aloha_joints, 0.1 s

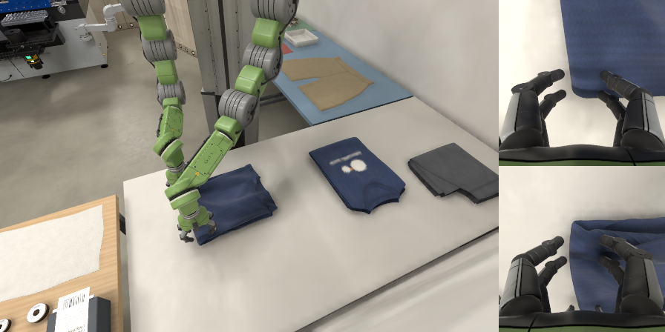R joints -19 -11 16 92 139 120 36, 390 -96 46, 0 -1 -100, -53 85 0, 53, tips 18 -34 147, 18 34 146, -18 34 147, -18 -34 147. L joints -22 21 30 28 29 -95 -8, 552 9 46, 0 0 -100, -53 85 0, 52, tips 18 34 147, 18 -34 146, -18 -34 146, -18 34 147. Torso joints 839. Base. Camera 844 241 817, -62 -10 -78, -15 99 -1
[-0.379, 0.363, 0.530, 0.490, 0.503, -1.654, -0.140, 0.41, 0.018, 0.034, 0.147, 0.018, -0.034, 0.146, -0.018, -0.034, 0.146, -0.018, 0.034, 0.147, -0.324, -0.190, 0.273, 1.614, 2.419, 2.102, 0.622, 0.42, 0.018, -0.034, 0.147, 0.018, 0.034, 0.146, -0.018, 0.034, 0.147, -0.018, -0.034, 0.147, 0.839, 0.000, 0.000, 0.000]

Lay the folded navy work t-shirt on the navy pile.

[-0.379, 0.372, 0.506, 0.485, 0.487, -1.622, -0.142, 0.42, 0.018, 0.034, 0.147, 0.018, -0.035, 0.147, -0.018, -0.034, 0.147, -0.018, 0.034, 0.147, -0.324, -0.181, 0.257, 1.598, 2.439, 2.063, 0.630, 0.42, 0.018, -0.034, 0.147, 0.018, 0.035, 0.147, -0.018, 0.035, 0.147, -0.018, -0.034, 0.147, 0.839, 0.000, 0.000, 0.000]
